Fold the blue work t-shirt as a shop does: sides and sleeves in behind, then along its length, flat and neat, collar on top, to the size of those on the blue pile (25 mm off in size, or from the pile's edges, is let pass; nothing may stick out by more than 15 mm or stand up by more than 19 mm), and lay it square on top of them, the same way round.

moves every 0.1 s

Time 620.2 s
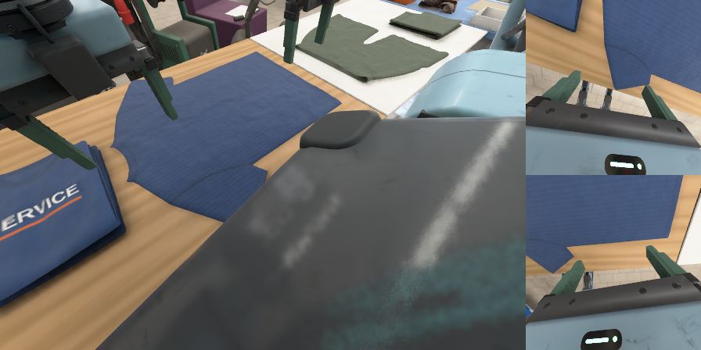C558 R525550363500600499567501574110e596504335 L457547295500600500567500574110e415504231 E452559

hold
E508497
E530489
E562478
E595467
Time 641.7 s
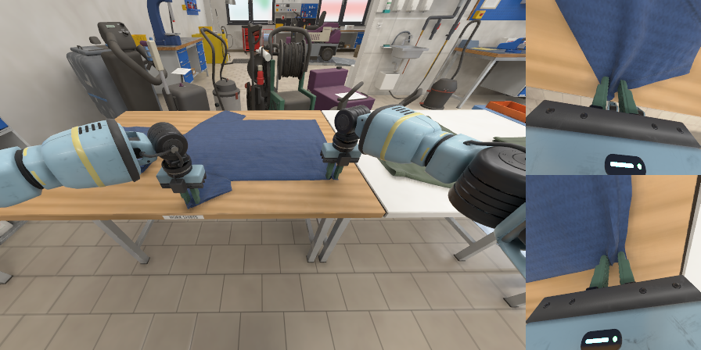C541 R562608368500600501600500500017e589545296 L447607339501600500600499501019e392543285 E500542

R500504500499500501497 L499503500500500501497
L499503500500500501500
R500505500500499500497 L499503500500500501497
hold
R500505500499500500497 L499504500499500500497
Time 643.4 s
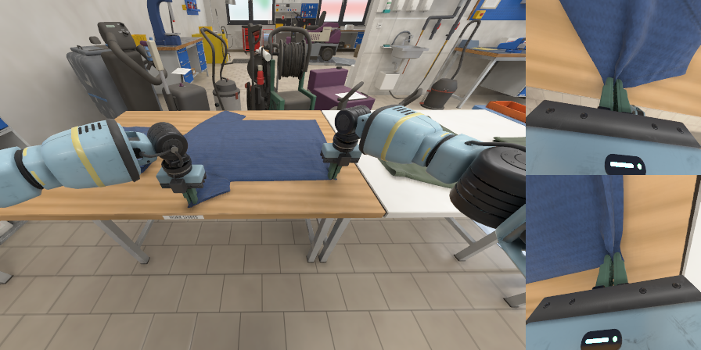C541 R562608368500600501600500500004e589545296 L447607339500600501600500501004e392543285 E500542

R500501497 L499500497
R500498495 L499497495
R500496492499500501500 L499495492499500501500
R500494490 L500494490
R500496488 L500496489
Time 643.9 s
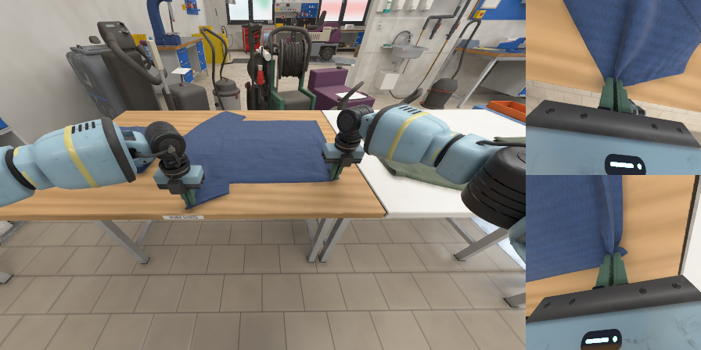C541 R562606365500600500600500500004e593544294 L447606336499600500600501501004e390542284 E500542

R500498487 L500498488
R500499486 L500499486
R500499485 L500499485
R500499484 L500499484
R500499483 L500500483
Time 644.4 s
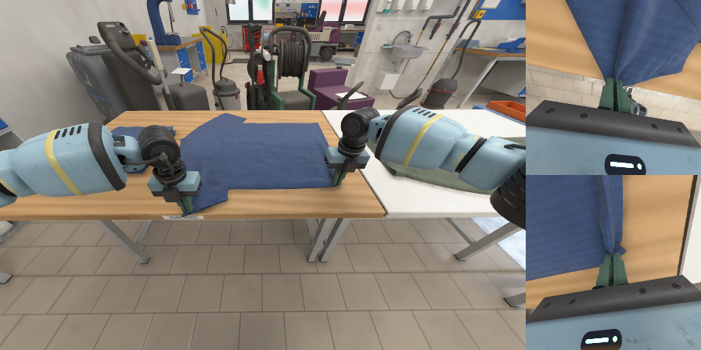C541 R562605357500600500600500500004e602543290 L447605328499600500600501501004e386542281 E500542

R500500482e514496493 L500500482
R500500481e514495492 L501500482
R500500481 L500499482
R500500482 L500500482
R500501483 L500501482499500500500
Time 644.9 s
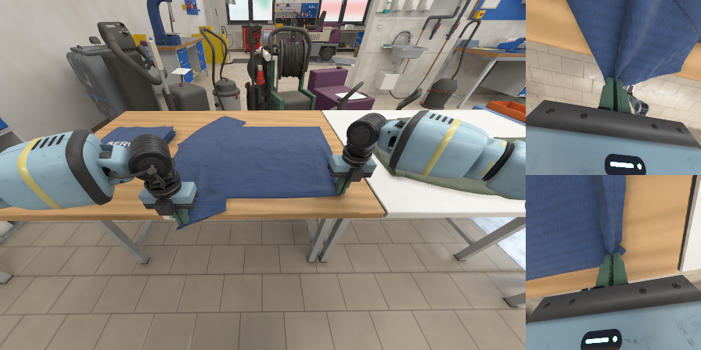C541 R562605347500600500600500500004e610542286 L447605319499600500600501501004e382542277 E500542

R500500484 L500500484
R500500485 L500500485
R500500488 L500500488
R500500493 L500500493
hold
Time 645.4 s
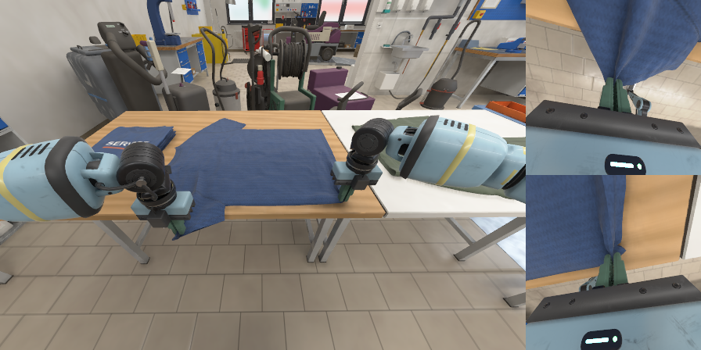C541 R562605340500600500600500500004e614542283 L447605312499600499600501501004e379542275 E500542

hold
hold
hold
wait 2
R500500495 L501500494
R500500489500499500500 L501500489e497496497
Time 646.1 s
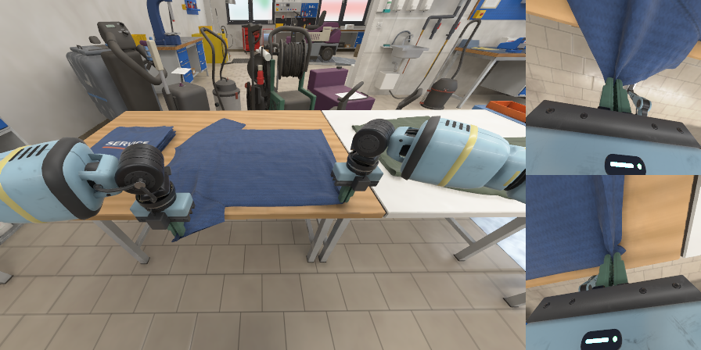C541 R562605339500600500600500501004e615542282 L447605310499600499600501501004e379542275 E500542

R500499484 L500500485
R500499482 L500499483
R500500481e509495492 L500500481500501499500
R500500480e509496492 L501500479
R500499479 L501500479500500500500
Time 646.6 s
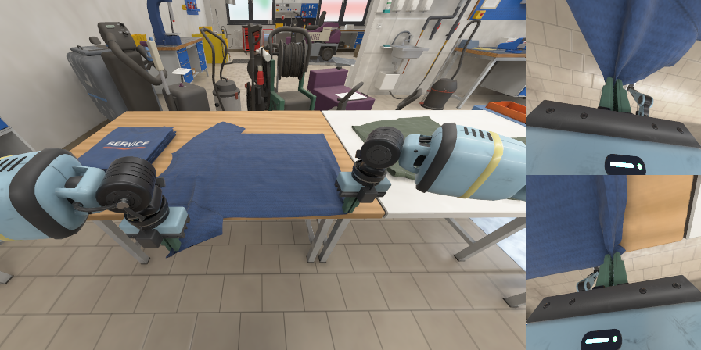C541 R562605329500600500600500501004e620541278 L447605300500600499600500500004e376542271 E500542

R500500479 L501500479
R500499481 L500499481
R500500482 L500500482500500500500
R500499484 L500500484
R500499487 L500499487
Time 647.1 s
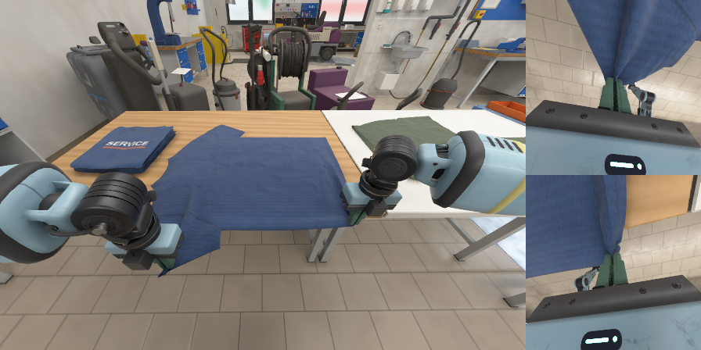C541 R563605319500600500600500501004e624541273 L447605290500600500600500501004e374542269 E500542

R500498493 L500494493
R500496498 L500489498
R500494500 L500486501
R500494501 L500484502
R500493502 L500482504e500489500
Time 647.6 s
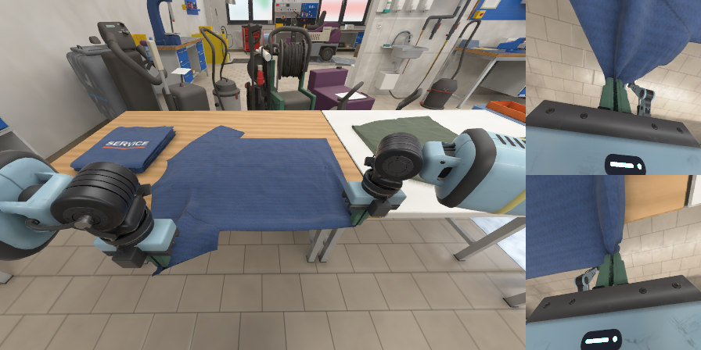C541 R563602318500600500600500501004e625541272 L447598290500600500600500501004e373540268 E500542

R500493503 L501480505e501488501
R500492503 L501479507e500489501
R500492504 L500479508e501491501
R500492505 L499478511e501490500
R500492506e498494502 L500478513
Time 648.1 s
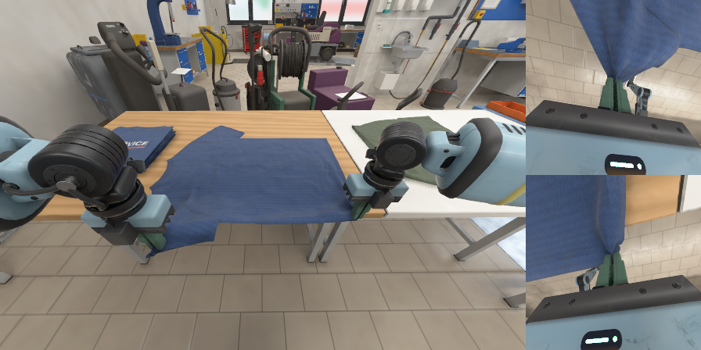C541 R563598320500600500600500501004e625538273 L447586294500600500600500501004e374533268 E500542

R500492507 L500478515500500500500
R500491509 L500478518
R500492510 L499479520
R500492511 L500480522
R500493511 L500481524
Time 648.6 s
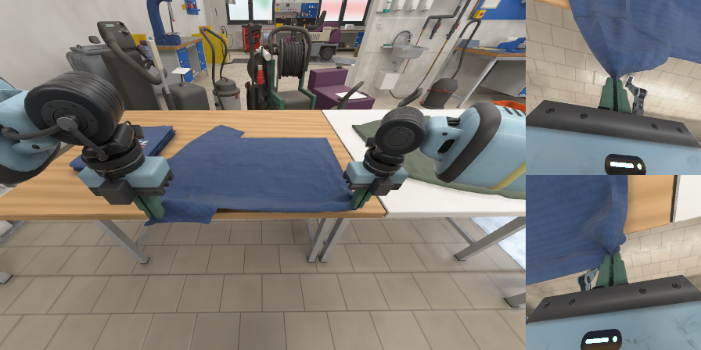C541 R562593325500600500600500501004e622536275 L447574305500600500600500500004e377529271 E500542

R500494512 L500482526
R500494513 L500484528e511491509
R500494513 L499486529e512490509
R500496514 L499488529
R500497514 L500490529
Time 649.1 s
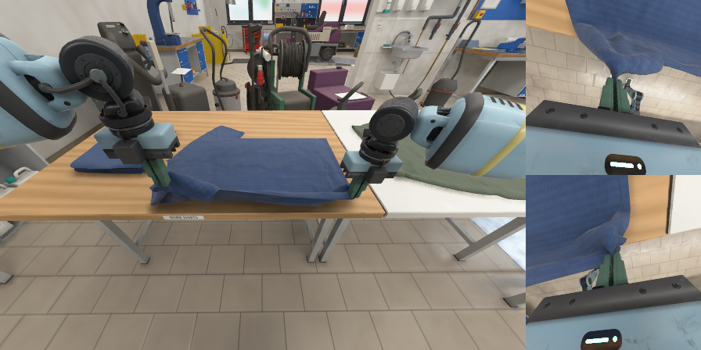C541 R562591333500600500600500501004e619535278 L447567321500600500600500501004e384526276 E500542

R500496514 L500491530
R500497514 L500493530
R500499514 L500495529
R500499513 L500496528
R500499513 L499498527
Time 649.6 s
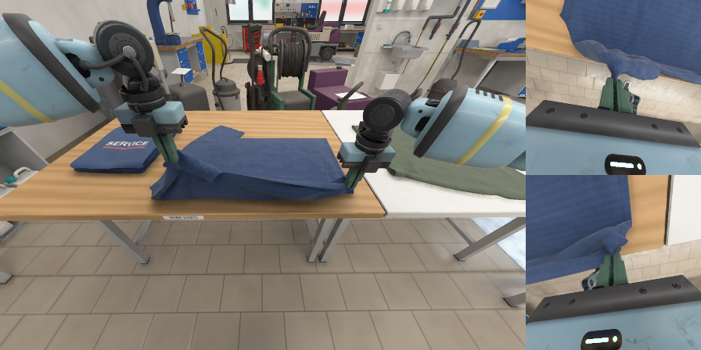C541 R562589340500600500600500501004e615535282 L447564337500600500600500501004e392525283 E500542

R500499512 L499499526
R500500511 L500500524
R500500510 L500500521
R500501509 L500501519
R500501507 L500502516
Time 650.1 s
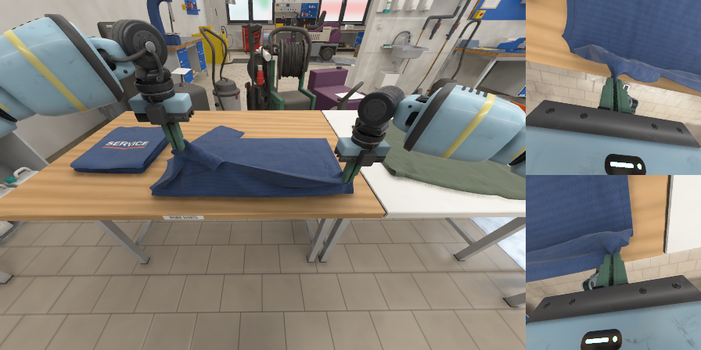C541 R562590346500600500600500501004e611536284 L447564349500600500600500500004e401525288 E500542

R500500504 L500502509
hold
hold
R500500500
hold
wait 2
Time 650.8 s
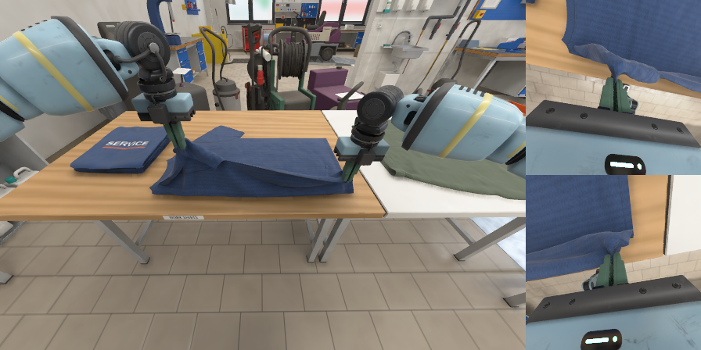C541 R562590346500600500600500501004e610536285 L447564350500600500600500501004e402525289 E500542

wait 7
R500500498 L500500499 B501500500
R500500497 L500500498 B503500500
R500500497 L500500497 B504500500
R500500496 L500500496 B505500500
R500500494 L500499494 B506500500
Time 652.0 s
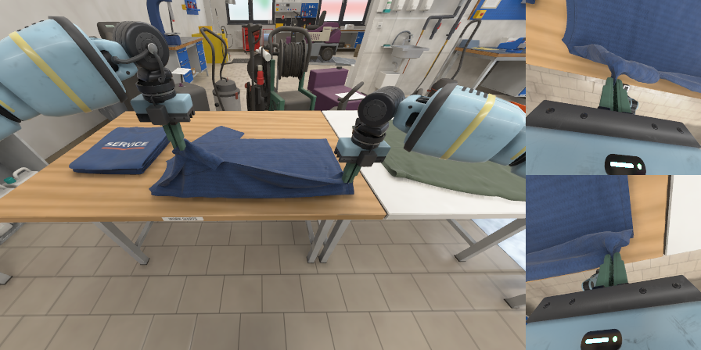C541 R562590345500600500600500501004e611536284 L447564349500600500600500501004e401525288 E500542

R500500493 L501499493e495496496 B507500500
R500500492 L500500492 B507500500
R500500491 L500500491 B508500500
R500500490e506495495 L500500490 B510500500
R500500489e506496495 L501500490 B511500500
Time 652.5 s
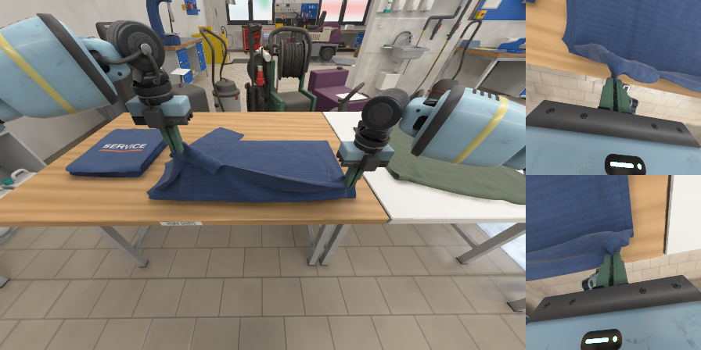C541 R562590340500600500600500501004e614535282 L447564344500600501600500501004e398524286 E500542

R500500489 L500500490 B512500500
R500500488 L501500488 B512500500
R501500487 L500499487 B513501501
R501500486 L500500486 B513501501
R500500485 L500500486 B514500500
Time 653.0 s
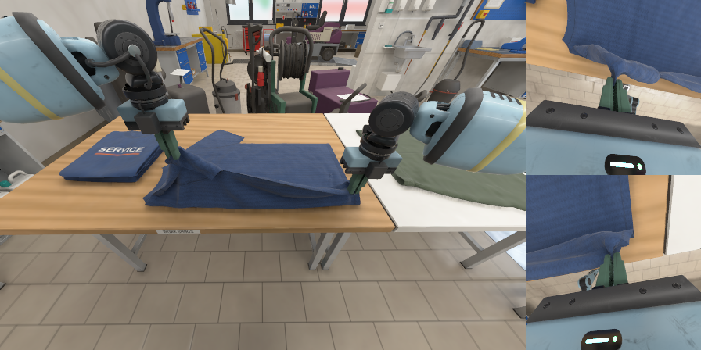C541 R562589333500600500600500501004e618535279 L447564337500600501600500501004e393524283 E500542

R500500485 L500500485 B515500500
R501500484 L501500485 B516500500
R500500484 L500500485 B516500500
R500500483 L500500484 B516500500
R500500483 L501499483 B517500500
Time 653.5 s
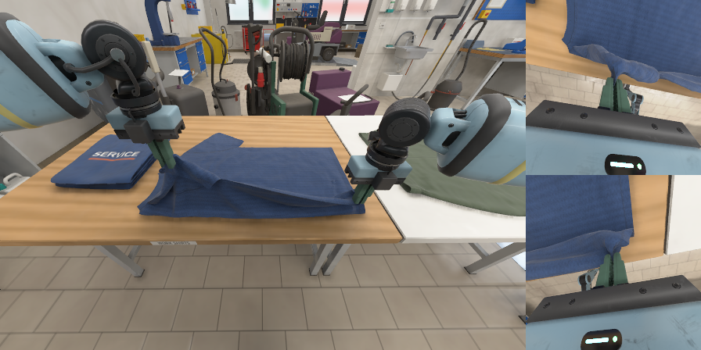C541 R563589324500600500600500501004e623535275 L447564329500600500600500501004e389524280 E500542

R500500483e507497493 L501500483 B517500500
R500500483 L501500483 B517500500
R501500483 L500500483 B517500500
R500500482 L500500483 B517500500
R500500483 L500500483e493497493 B517500501
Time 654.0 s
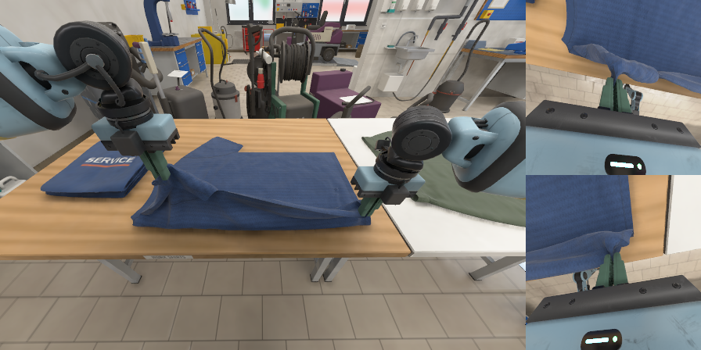C541 R563589315500600500600500501004e627535270 L448564319500600500600500501004e385525277 E500542

R500500483 L500500483e493495492 B517500501
R500500483 L501500484e493498493 B517500500
R501500483 L501500484 B516501500
R501500484 L501499484 B516501500
R500500484 L500499484500501500500 B516500500
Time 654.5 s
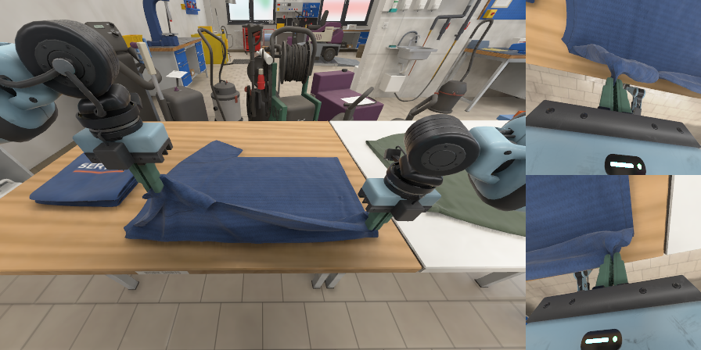C541 R563589306500600500600500501004e630535266 L448564310500600500600500501004e381523273 E500542

R500500484 L500500485 B515500500
R501500485 L501500485 B515500500
R500500485 L500499485 B514500500
R499500486e502497495 L500500487 B514500500
R500500487 L500500487 B513500500
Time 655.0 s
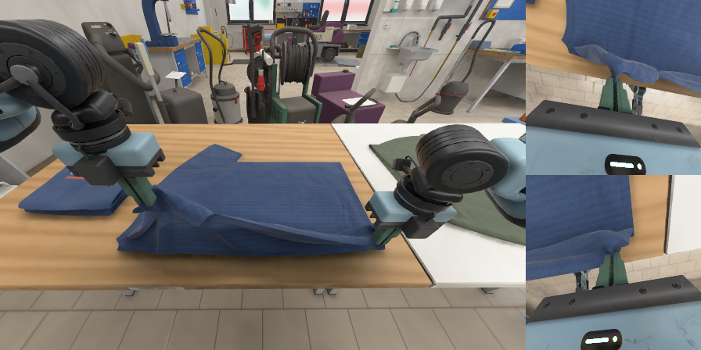C541 R563589298500600500600500501004e633535263 L448564302500600500600500500004e379524271 E500542

R500500488 L500500488 B512500500
R500500488 L500500489 B511500501
R500500489 L501500489 B511500501
R500500491 L501500490 B510500500
R501500492 L500500492 B508500500
